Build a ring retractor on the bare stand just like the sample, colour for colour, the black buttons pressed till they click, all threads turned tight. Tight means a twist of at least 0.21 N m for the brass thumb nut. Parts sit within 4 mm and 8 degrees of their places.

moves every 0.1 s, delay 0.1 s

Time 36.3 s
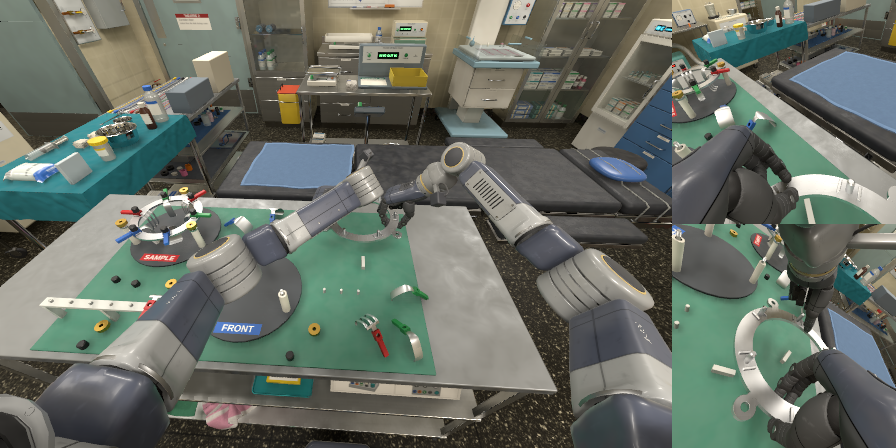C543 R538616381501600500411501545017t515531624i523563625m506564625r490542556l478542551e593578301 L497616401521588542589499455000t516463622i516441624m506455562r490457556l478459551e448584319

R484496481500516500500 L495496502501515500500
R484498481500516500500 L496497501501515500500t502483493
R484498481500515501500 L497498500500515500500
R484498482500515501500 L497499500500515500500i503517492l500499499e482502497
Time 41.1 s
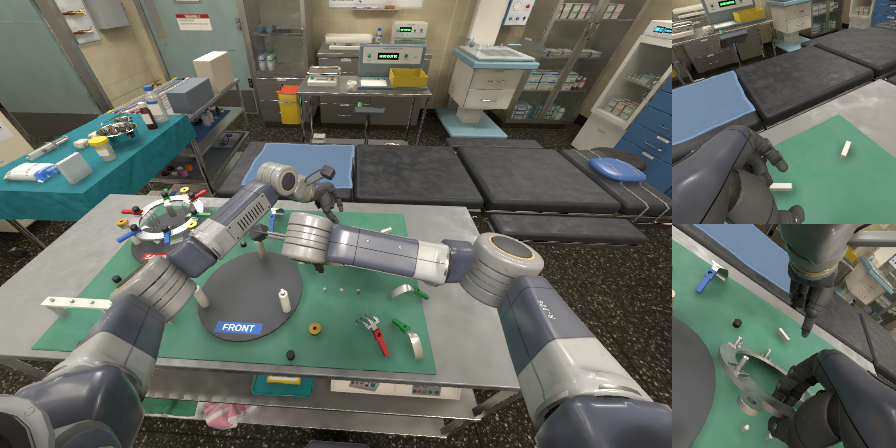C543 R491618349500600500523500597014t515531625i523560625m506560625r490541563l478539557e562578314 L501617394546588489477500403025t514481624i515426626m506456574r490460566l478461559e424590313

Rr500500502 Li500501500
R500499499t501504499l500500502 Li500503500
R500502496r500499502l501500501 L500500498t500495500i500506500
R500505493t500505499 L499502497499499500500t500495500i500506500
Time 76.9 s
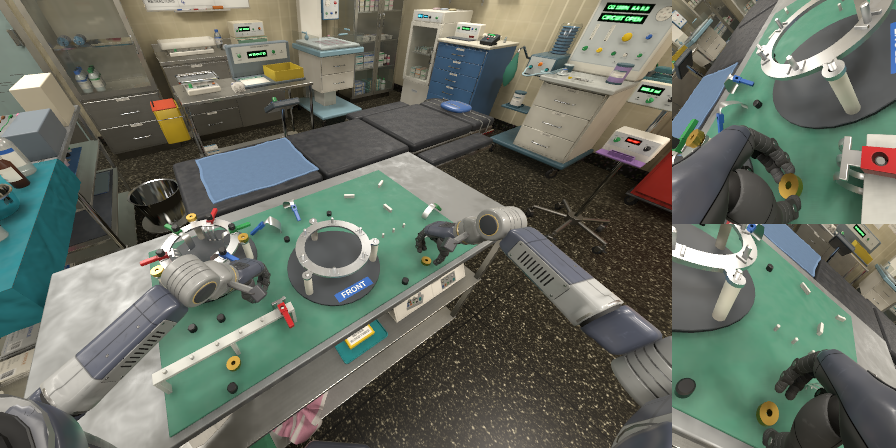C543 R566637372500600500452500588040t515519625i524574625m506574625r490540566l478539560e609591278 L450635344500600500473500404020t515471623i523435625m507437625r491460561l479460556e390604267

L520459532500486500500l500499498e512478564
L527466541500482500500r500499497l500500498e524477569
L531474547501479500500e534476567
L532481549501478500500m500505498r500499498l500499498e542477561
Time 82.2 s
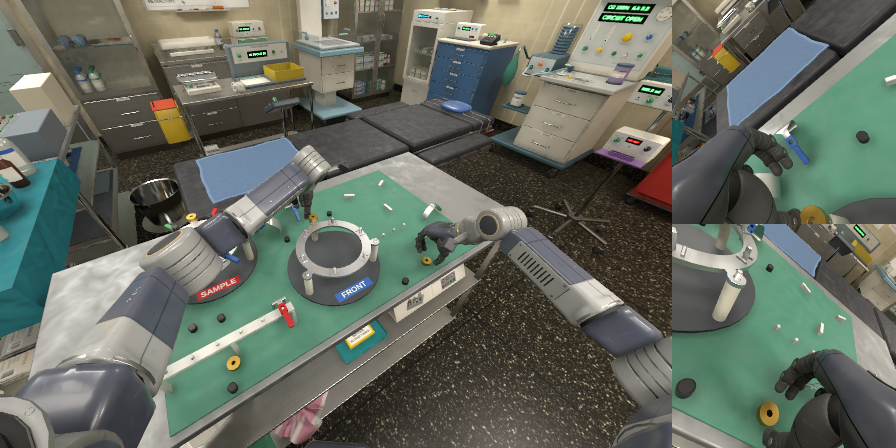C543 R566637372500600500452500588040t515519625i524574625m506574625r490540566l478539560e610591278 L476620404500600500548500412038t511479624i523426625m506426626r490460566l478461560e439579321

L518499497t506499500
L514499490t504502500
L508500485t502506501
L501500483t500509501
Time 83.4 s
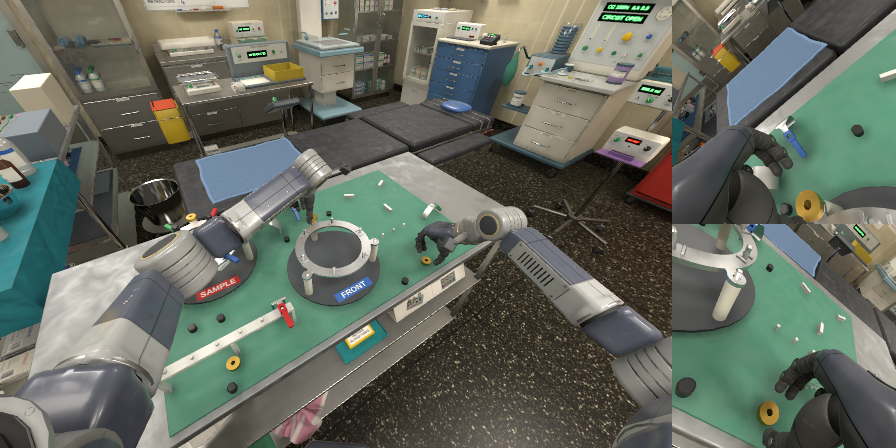C543 R566637372500600500452500588040t515519625i524574625m506574625r490540566l478539560e609591278 L475620401500600500548500412049t510489625i523426625m506426626r490460566l478461560e435580320

L510499511t505490500
L515499505t508492500
L518500497t509496500
L516499490t509501500
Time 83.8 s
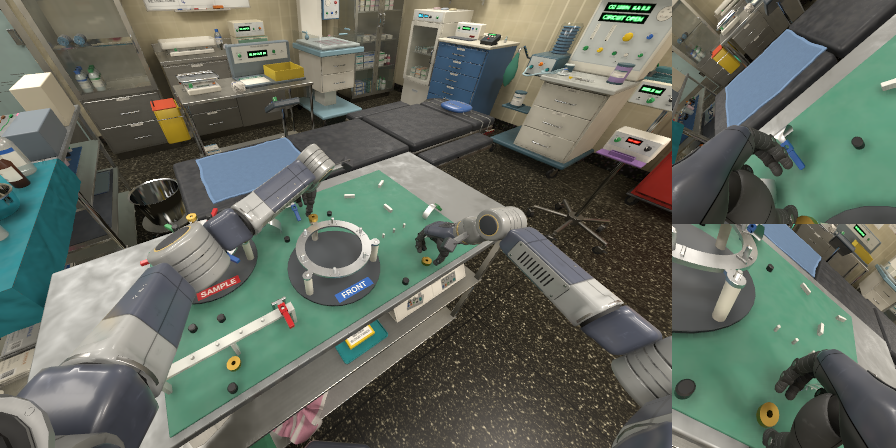C543 R566637371500600500452500588040t515519625i524574625m506574625r490540566l478539560e610591277 L479620405500600500548500412033t510474623i523426625m506426626r490460566l478461560e441578321

L510500485t507506501
L503500483t503510501e492503498
L495500483t499512502
L488500486t496512501
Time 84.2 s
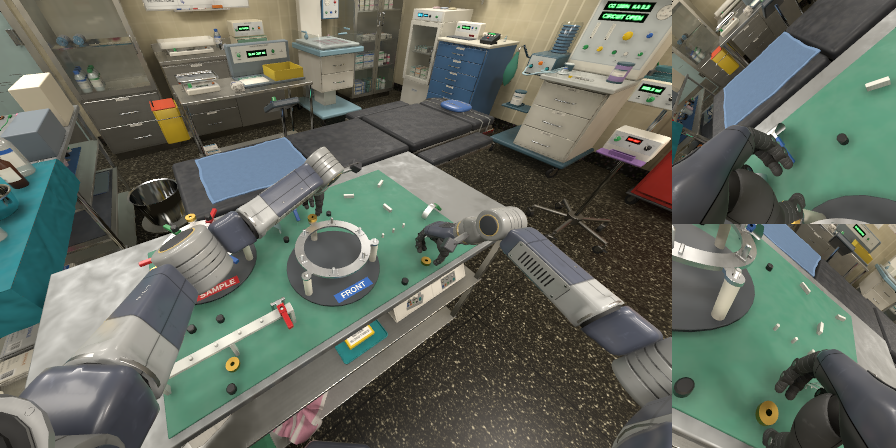C543 R566637371500600500452500588040t515519625i524574625m506574625r490540566l478539560e609591277 L482620399500600501548501412035t523476624i523426625m506426626r490460566l478461560e438580320

L483501491t493510501
L481501499t492505500
L483501506t492500500
L488501511t493495500
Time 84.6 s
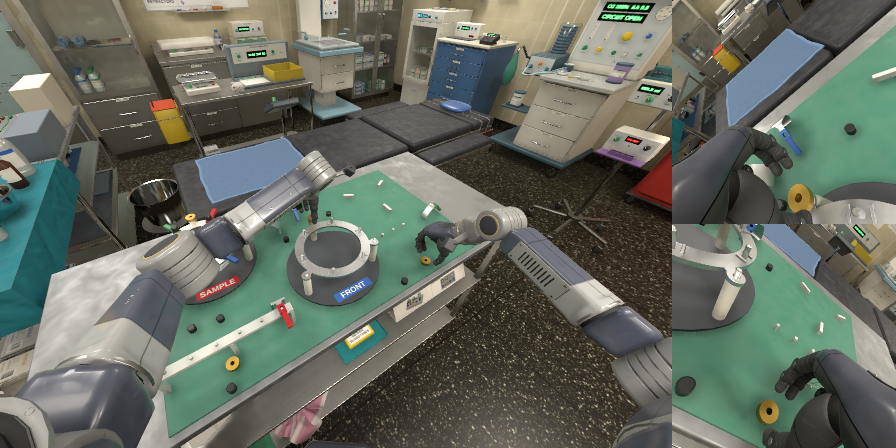C543 R566637371500600500452500588040t515519625i524574625m506574625r490540566l478539560e609591278 L477620399500600500548500412050t517491625i523426625m506426626r490460566l478461560e434581320

L494500514t496491500
L502499514t500488500
L510499512t504488500
L515499505t507490500
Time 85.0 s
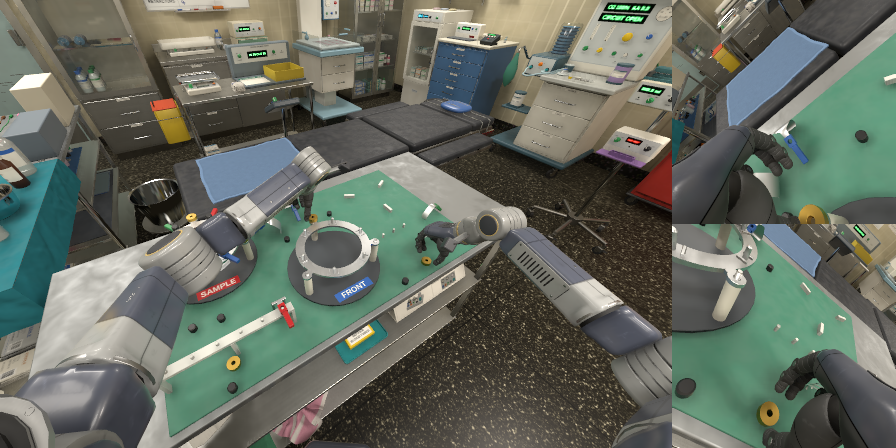C543 R566637372500600500452500588040t515519625i524574625m506574625r490540566l478539560e609591278 L476621404500600500548500412043t507484624i523426625m506426626r490460566l478461560e439579321

L518500497t509495500
L516499490t509501501
L510500485t507506501
L503500482t504510502
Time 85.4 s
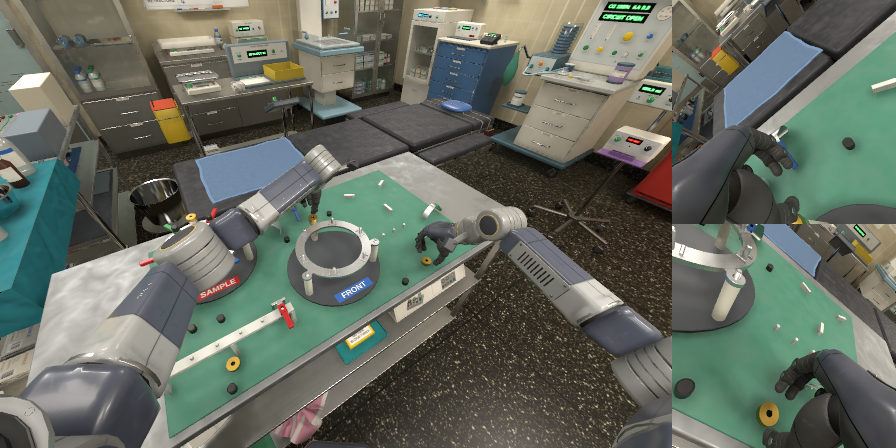C543 R566637371500600500452500588040t515519625i524574625m506574625r490540566l478539560e609591277 L481620403500600500548500412028t517469623i523426625m506426626r490460566l478461560e441579320

L495500483t500512502
L488500487t496512501e485503497
L483501492t493510501
L481501498t491506500
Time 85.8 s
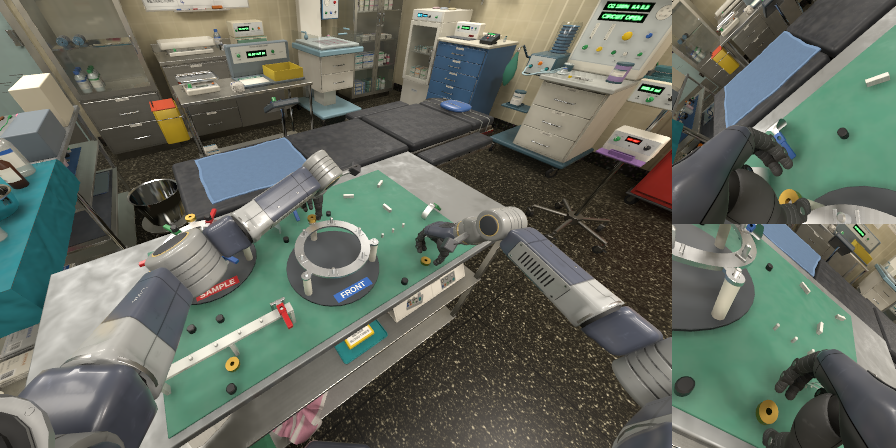C543 R566637371500600500452500588040t515519625i524574625m506574625r490540566l478539560e609591277 L480620398500600501548500412042t523483625i523426625m506426626r490460566l478461560e435581320

L482501505t491500500
L488500511t492495499
L494500515t496491499
L502500514t500489499
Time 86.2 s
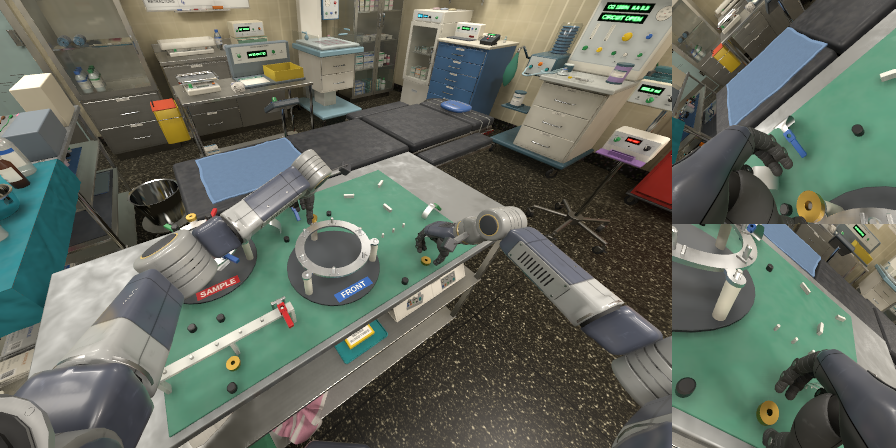C543 R566637372500600500452500588040t515519625i524574625m506574625r490540566l478539560e609591278 L475621401500600500548500412049t510490624i523426625m506426626r490460566l478461560e435580320

L510499511t504489500
L515499505t507491500
L518499497t509496501
L516499490t509501501
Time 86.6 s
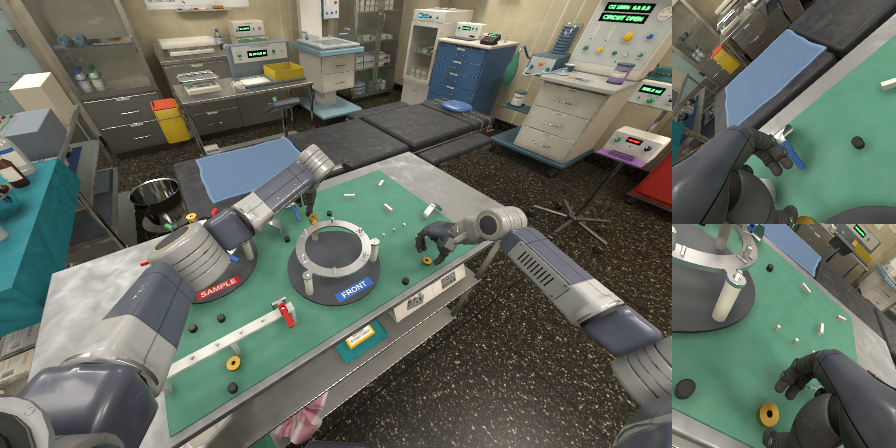C543 R566637371500600500452500588040t515519625i524574625m506574625r490540566l478539560e610591277 L479621405500600500548500412033t510474623i523426625m506426626r490460566l478461560e441578321

L510499485t507505501
L504500482t504510502
L495500483t499513502
L488501486t496512502
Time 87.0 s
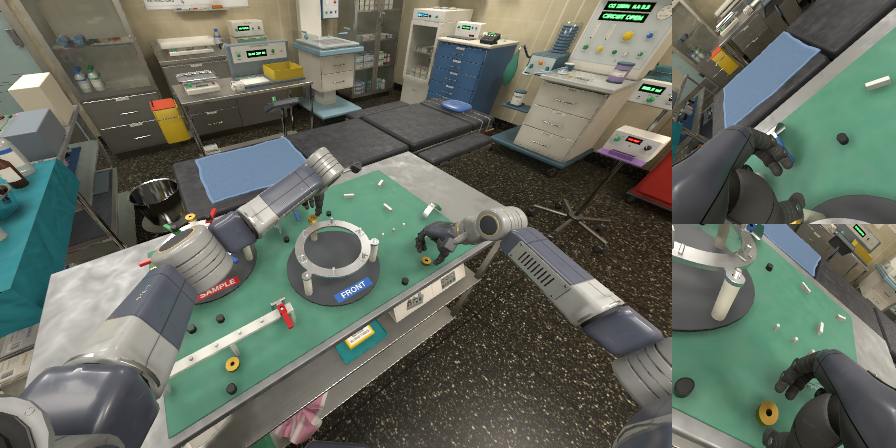C543 R566637371500600500452500588040t515519625i524574625m506574625r490540566l478539560e609591277 L482620400500600501548501412032t522473623i523426625m506426626r490460566l478461560e438581320

L484501492t493511501e486502497
L481502498t491506500e488499498
L482501505t491500499
L488501511t492495499
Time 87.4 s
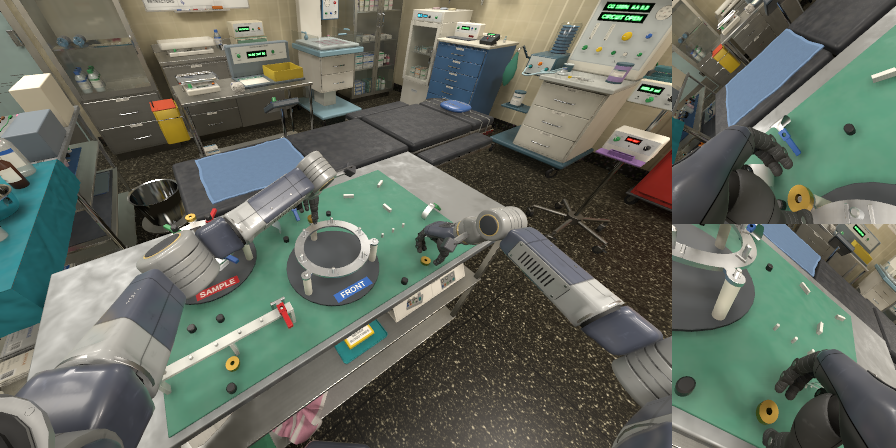C543 R566637371500600500452500588040t515519625i524574625m506574625r490540566l478539560e609591278 L477621398500600500548500412050t517490625i523426625m506426626r490460566l478461560e433581319

L494500515t496491499
L502499514t500489500
L510499511t504488500
L516499505t506493500
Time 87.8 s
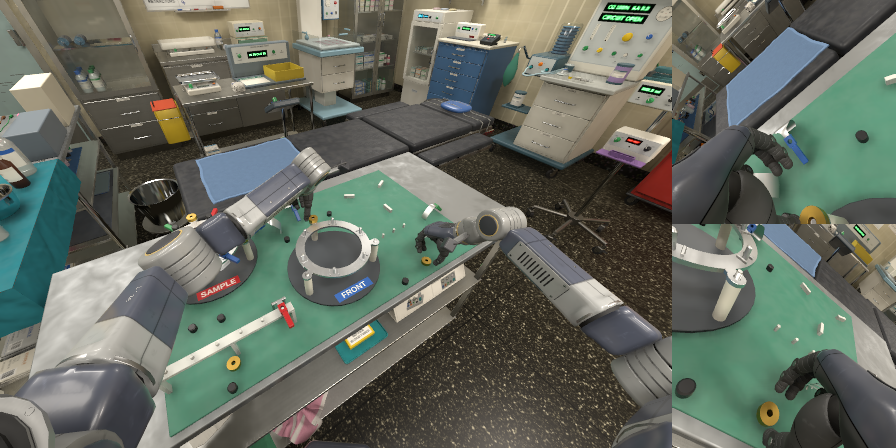C543 R566637371500600500452500588040t515519625i524574625m506574625r490540566l478539560e609591278 L476621404500600500548500412042t507483624i523426625m506426626r490460566l478461560e438579321

L519500498t509497501
L520499491t512500501
L518499484t512505502
L510501478t508511502
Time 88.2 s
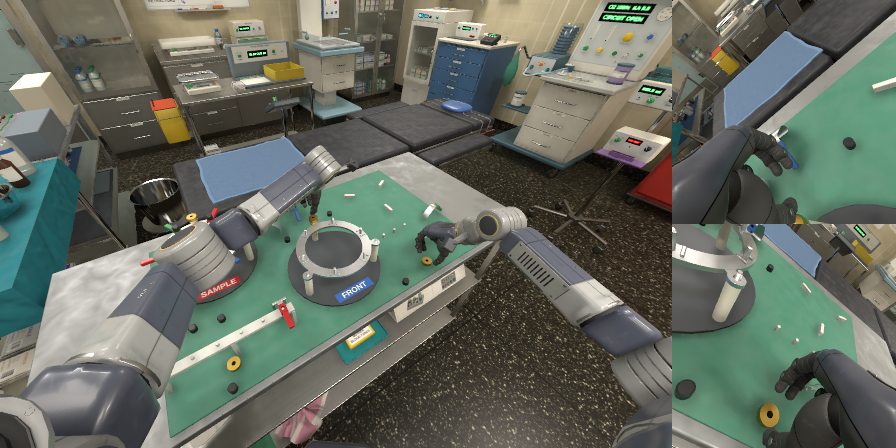C543 R566637371500600500452500588040t515519625i524574625m506574625r490540566l478539560e609591277 L482621403500600500548500412028t514469622i523426625m506426626r490460566l478461560e442579321

L497502475t503512502
L491500481t497505500
hold
L498499498t496500500
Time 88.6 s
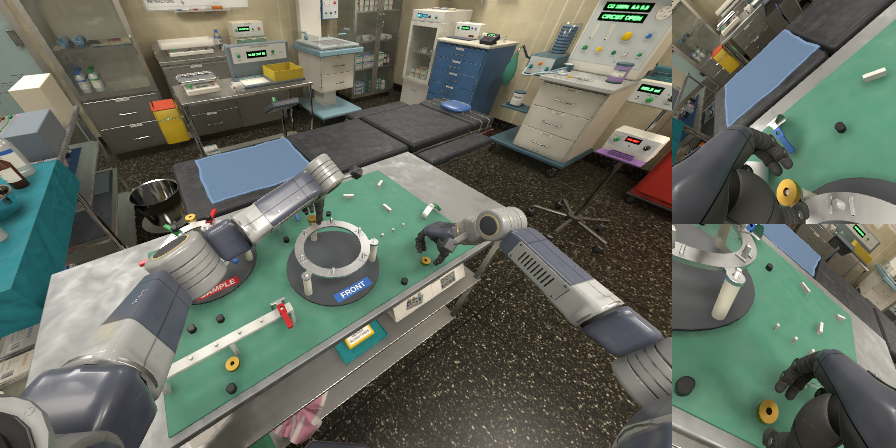C543 R566637371500600500452500588040t515519625i524574625m506574625r490540566l478539560e609591278 L482621395500600500548500412040t518481624i523426625m506426626r490460566l478461560e436583319

L500499499
hold
R499502499 L500499498500493500500e508495503
R498508499 L500500498500481500500
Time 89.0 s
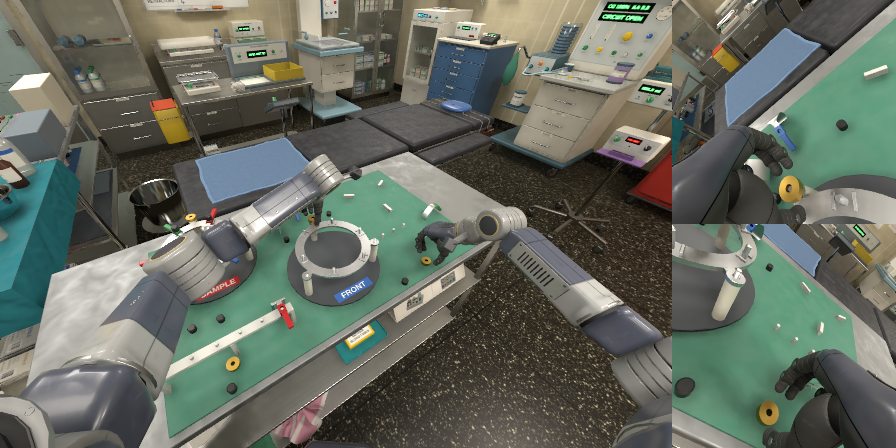C543 R566637371500600500452500588040t515519625i524574625m506574625r490540566l478539560e609591277 L482621395500600500549500413040t515481625i523426625m506426626r490460566l478461560e437582320

R498513499500499500500t500510500i500492500m500491500 L501500499500473500500t500494500i500504500m500506500
R499514500t500503499i500499500m500499500 L502500499500471500500
R500510500t500508499i499497500m500497499r500500498l501500499 L501500498501478500500t500495500i500504500m500506500
Rt500505500i500495500m500495500r500500499l501500500 L500500498501489500500t500495500i500504500m500506500
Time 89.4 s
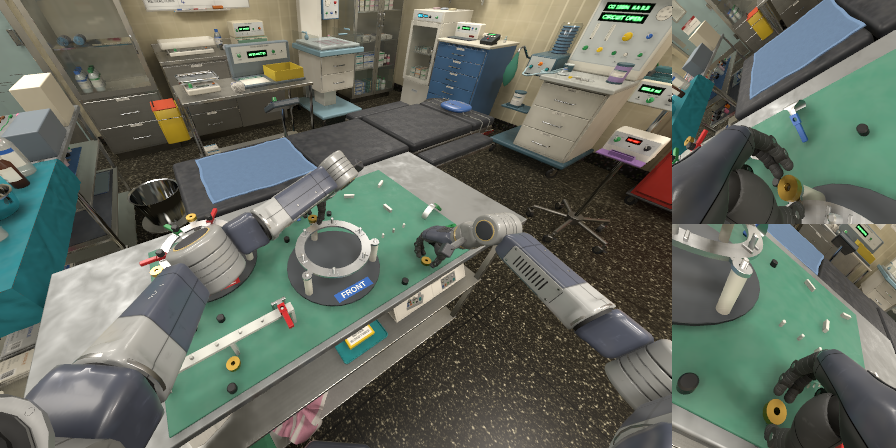C543 R565642372500600500451500587031t515525624i524570625m506570625r490540566l478539560e607594277 L482621395500600500578500438031t515476625i523430625m506431626r490460566l478461560e450578321

Rt500503500i500495500m500495500 L498499498500497500500t500496500i500504500m500506500
Rt500504500i500495500m500496500r500500501 Lt500495500i500504500m500501499
Ri500499500m500499500 Lt500495500i500504500
Rt501508498i499497499m500498499r500500499l500500499 Lt499500500i500504500
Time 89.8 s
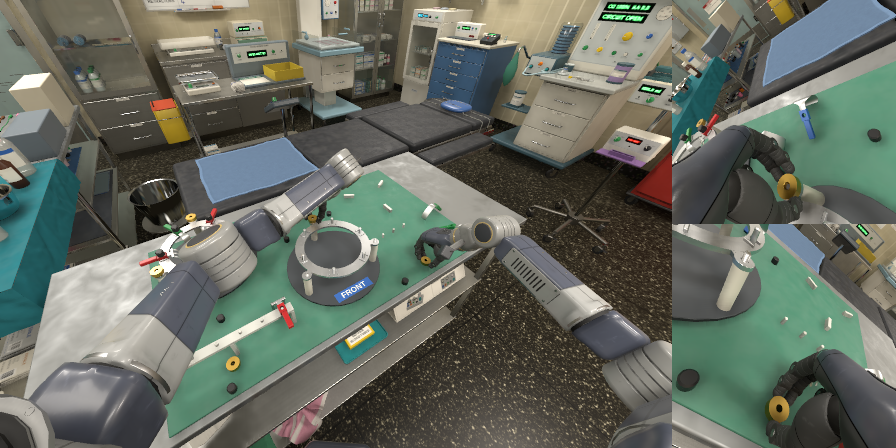C543 R566643372500600500451500587022t515528625i524566626m506565625r490540566l479539560e608594277 L482622395500600500582500442023t515471625i523434625m506433626r490460566l478461560e451578321

Rt501512496i499494498m500495498r500500497l500500497 Lt500498499i500501500m500502499
Rt501513496i499493498 Lt500493498i500502499m500505499r500500499l501500499
R496494499500498500500i499491498m500494498r500500497l501500497 L499499499500508500500t501487496i499505498m500507498r500500497l501500497
R491485499500495500500t501509498i499492498m500496499r500500497 L499499499500522500500t501485496i499507498m500508498e474505499
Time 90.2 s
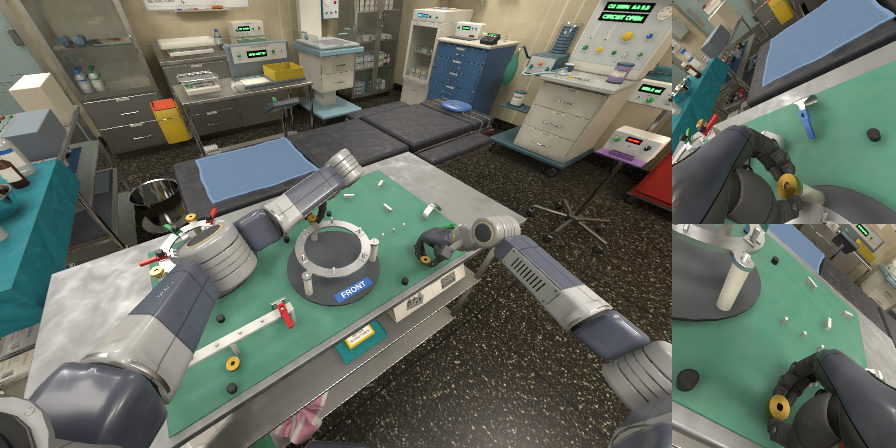C543 R566643372500600500451500587019t515531624i524566625m506564625r490540563l479539557e608593277 L482622395500600500581500441020t515470624i524435625m506434625r490460565l479461559e449579321

R482476499500488500500t501507498i499493498m500497499r500500497l501501498 L499499498500532500500t501487496m500508497r500500497l501500497
R472471500500479500500r500500497l500500498 L498499498500535500500r500500497
R464468501500473500500t502508498i499494499l500500498 L499499499500536499500t497487496l500500498
R461468501500470500500t502509498i499495499r500501497l500500498e484480532 L499499499500535499500m500505498r500500497l500500498
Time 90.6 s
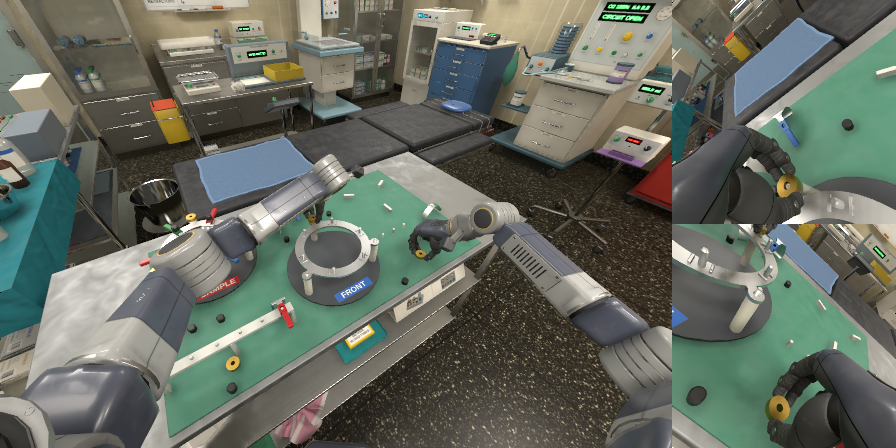C543 R557632372500600500432500573019t515530624i524565625m507563624r490540560l479540554e605588285 L482622395499600500545500411018t520469624i524435625m506436625r491460561l480461556e434583319

R460468501500469500500e479478534 L499499498500535500500
R460469501500470500500e474479534 L499499498500536500500t494487496r499499497l500499498
R461471501500471500500t501511497i499493498m499497499r500501499l500501499e469480534 L499499498500536500500
R463474501500471500500t502512497i499492498m499496499e466479531 L499499499500535500500t490488496l500499498
